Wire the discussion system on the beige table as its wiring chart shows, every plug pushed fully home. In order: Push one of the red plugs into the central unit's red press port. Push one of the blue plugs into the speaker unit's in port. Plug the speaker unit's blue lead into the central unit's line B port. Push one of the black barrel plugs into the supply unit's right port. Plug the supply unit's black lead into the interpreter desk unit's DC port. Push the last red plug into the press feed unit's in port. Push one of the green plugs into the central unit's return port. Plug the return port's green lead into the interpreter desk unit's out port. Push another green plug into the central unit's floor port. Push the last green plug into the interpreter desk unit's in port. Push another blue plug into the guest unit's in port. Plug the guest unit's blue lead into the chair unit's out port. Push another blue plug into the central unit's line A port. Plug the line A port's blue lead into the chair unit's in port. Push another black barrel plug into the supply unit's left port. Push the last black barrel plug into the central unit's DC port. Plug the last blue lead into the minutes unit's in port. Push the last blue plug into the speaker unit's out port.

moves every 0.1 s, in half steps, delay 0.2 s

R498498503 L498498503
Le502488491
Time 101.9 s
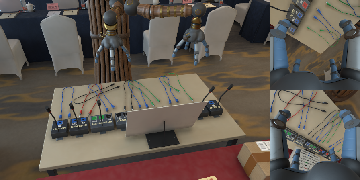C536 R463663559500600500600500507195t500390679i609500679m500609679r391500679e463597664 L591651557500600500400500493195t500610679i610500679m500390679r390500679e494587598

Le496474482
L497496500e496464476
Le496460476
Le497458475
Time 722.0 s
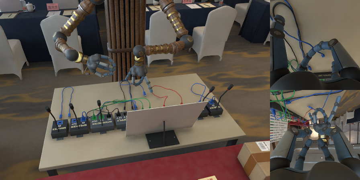C536 R460682561590542507528430566037t500472679i529500679m500529679r471500679e348661648 L506722579500600499565501576000t500507662i622500675m500493662r378500675e600658626

L533458562i498500501r503500501e546476513
L545466559r503500501e559456509
L556478555503504500500e563462524
L568492546503506500500i499500500e564474545
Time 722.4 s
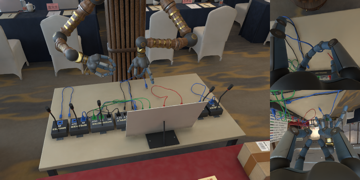C536 R460682561590542507528430566037t500472679i529500679m500529679r471500679e348661648 L512714591500600499565501576000t500507662i620500676m500493662r383500677e606656630

L576502539503506500500i499500500e565478556
L581508536503506500500i498500500
L581512533501506498500i497500501
L579518529501506498500
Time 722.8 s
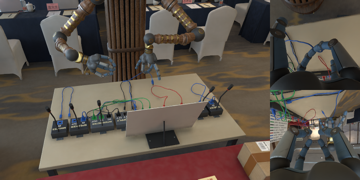C536 R460682561590542507528430566037t500472679i529500679m500529679r471500679e348661648 L527713601499600499568501573000t500507662i618500676m500493662r384500677e621649639

L577524525500506500500
L575532521500508500500e544480570
L572536519501508498500e532488569
L567536515501506498500
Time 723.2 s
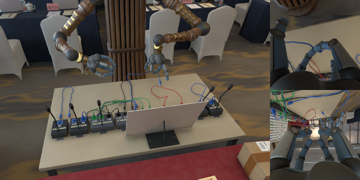C536 R460682561590542507528430566037t500472679i529500679m500529679r471500679e348661648 L546719607500600499573501569000t500507662i615500677m500493662r384500677e637642659

L561536513500506500500
L554536512
L547534512500504500500
L544532509500504500500
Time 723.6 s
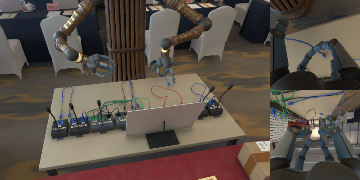C536 R460682561590542507528430566037t500472679i529500679m500529679r471500679e348661648 L560727609500600500576501565000t500507662i615500677m500493662r384500677e642638671

L539530508500504500500
L523518506t500494494i508500496m500512490r492500496
L508504503t500503498i520500489m500500497r483500491
Lt500509501i520500488m500492501r478500487
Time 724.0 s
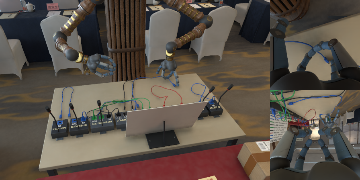C536 R460682561590542507528430566037t500472679i529500679m500529679r471500679e348661648 L567733611499600500577501563000t500507662i616500677m500493662r384500677e644636676

Lt500509502i516500489m500490502r481500487
Lt500507502i514500489m500491502r485500489
Lt500502501i509500493m500496501
Li506500495m500499500
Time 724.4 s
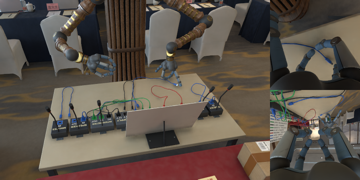C536 R460682561590542507528430566037t500472679i529500679m500529679r471500679e348661648 L568734611499600500577501563013t500517663i640500662m500484663r359500661e644636676

L499494502t500502500m500497500
L493464499t500505499m500496500
L483432499
L467426500500508500500t500502500
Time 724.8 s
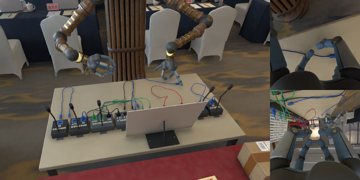C536 R460682561590542507528430566037t500472679i529500679m500529679r471500679e348661648 L567730611499600500577501563019t500520663i646500658m500481663r354500658e645635676

L450436499500516500500
L430450495501520498500
L417460493501522498500
L411464493500522500500
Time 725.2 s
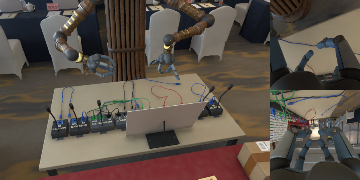C536 R460682562590542507528430566037t500472679i529500679m500529679r471500679e348661648 L557716610500600499583500555023t500522663i646500657m500479663r354500658e644632665

L411464493500522500500
L411470493500522500500
L411480493500520500500
L411494491502516501500
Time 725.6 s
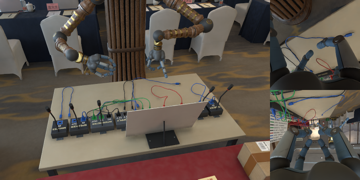C536 R460682561590542507528430566037t500472679i529500679m500529679r471500679e348661648 L539709608500600500591500542023t500522663i646500657m500479663r354500658e637635650

L409506489499512502500
L409514489499510502500
L411518491499510502500
L409520489499512502500
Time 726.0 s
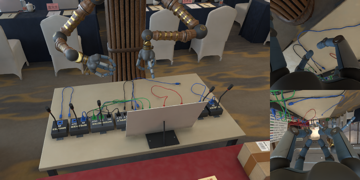C536 R460682561590542507528430566037t500472679i529500679m500529679r471500679e348661648 L516709605500600500595499531023t500522663i646500657m500479663r354500658e618642628

L409520489499512502500e418518443
L411520491499510502500e418516448
L417518488499510502500e424514458
L450512496
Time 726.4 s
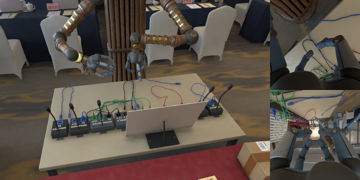C536 R460682561590542507528430566037t500472679i529500679m500529679r471500679e348661648 L498714603501600501597499523023t500522663i646500657m500479663r354500658e603646618

L484504500
hold
hold
hold
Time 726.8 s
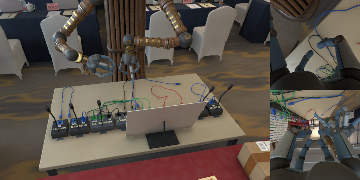C536 R460682561590542507528430566037t500472679i529500679m500529679r471500679e348661648 L489716602500600500598499520023t500522663i646500657m500479663r354500658e592648612

L502498501
R478496498 L500500503500492500500t500498500m500501500
R443492491 L502506504500478500500t500496498i498500502m500505497r502500501
R417490486e479480507 L502512507499466502500t500498500i501500500m500502500r500500499
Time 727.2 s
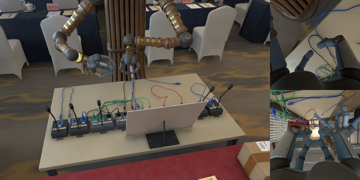C536 R460682561590542507528430566037t500472679i529500679m500529679r471500679e348661648 L489716602500600500598500521023t500522663i646500657m500479663r354500658e593648612

R411490483e476476504 L501512508499464502500t500498499i500500501m500504498r500499500
R411490483e479476501 L501512508500464500500t500494496i494500505m500509494r503500503
R414490483e483476499 L502512507500464500500t500499500i499500500m500501500r499500500
R414490483e482474496 L502512507500464500500t500497499i499500500m500504498r503500503
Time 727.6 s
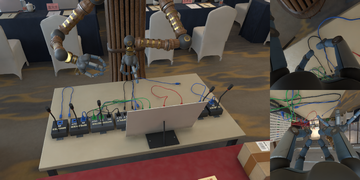C536 R439680557590542507528430566037t500472679i529500679m500529679r471500679e343656651 L489719603500600500588500548013t500517661i644500660m500484660r355500659e592655618

R411490483e482474494 L502512507498464499500t500502503i507500494m500496504r498500498
R411490483e482476491 L501512508498464499500t500499500i506500495m500501500r500500499
R411488483e481474488 L499512507500464500500t500502502i505500496m500497503r497500498
R413490485e484472485 L501512506500464500500i503500497
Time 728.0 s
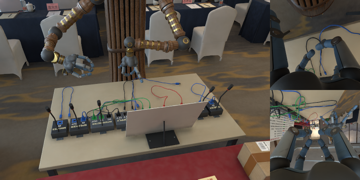C536 R421678554590542507528430566037t500472679i529500679m500529679r471500679e340652652 L489721604500600500574500568011t500516662i641500662m500485661r356500659e591660623

R414490483e485470480 L502510507500464500500
R414490483e485470478 L501510508500466500500
R414490483e487470474 L501512508500466500500
R411488483e487468472 L502516507498464499500
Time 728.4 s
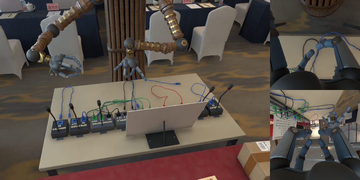C536 R401676550590542507527430566037t500472679i529500679m500529679r471500679e336646650 L489724605500600500552500586014t500517663i645500658m500483662r354500657e590666629

R413490485e488466467 L502522507498466499500
R436492488e492474471 L501530506500476500500
R471496495 L502538504
L502542504499498502500
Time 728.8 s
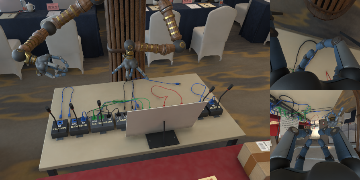C536 R380674545591542507527430566037t500472679i529500679m500529679r471500679e332638644 L489729606500600500526500596014t500517663i646500658m500483663r354500657e587674638

L502540501
L502528501
hold
hold
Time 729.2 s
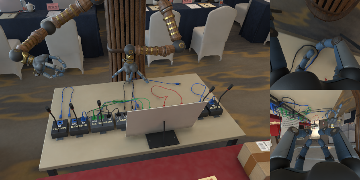C536 R379674545590542507527430566037t500472679i529500679m500529679r471500679e332638643 L489737606500600500525500597014t500517663i646500658m500483663r354500657e588675640

Lt500496501m500504501
hold
Lt500496501m500504501
Lt500496501m500504501
Lt500496501m500504501
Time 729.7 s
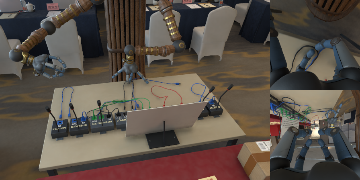C536 R379674545590542507528430566037t500472679i529500679m500529679r471500679e332638643 L489738606500600500525500597006t500513662i646500658m500487662r354500657e588675640

Lt500496500m500504500
Lt500495500m500505500
Lt500499500m500503500
Lt500495496i498500502m500508494r503500503
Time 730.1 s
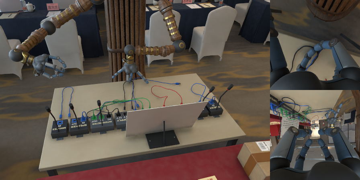C536 R379674545590542507528430566037t500472679i529500679m500529679r471500679e332638643 L489737606499600500525500597000t500509663i646500658m500490663r354500657e588675640

Lt500490492i492500506m500515488r507500506
Lt500486489m500520483r508500506
Lt500488490i492500506r508500506
L500492503i492500506r508500506
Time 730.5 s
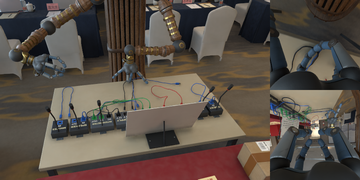C536 R379674545590542507528430566037t500472679i529500679m500529679r471500679e332638643 L489738606500600500525500597000t500506662i639500663m500493662r360500662e588675640

L501476506i492500505r508500506
L503458510i492500505r508500505
L506448515500496500500i492500505r508500505e504488485
L506442518500494500500i492500505r508500505e513470461
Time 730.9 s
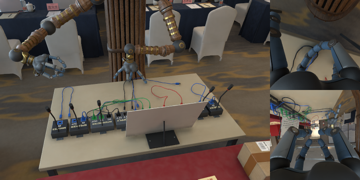C536 R379674545590542507528430566037t500472679i529500679m500529679r471500679e332638643 L489733607500600500525500597000t500506662i630500669m500492662r368500668e588675640

L507438521500494500500i492500504r508500505e519452441
L507436523500496500500i491500504r509500505e519442434
L508434522501496498500i493500504r507500504e516438434
L510432520503494500500r505500502e515432433
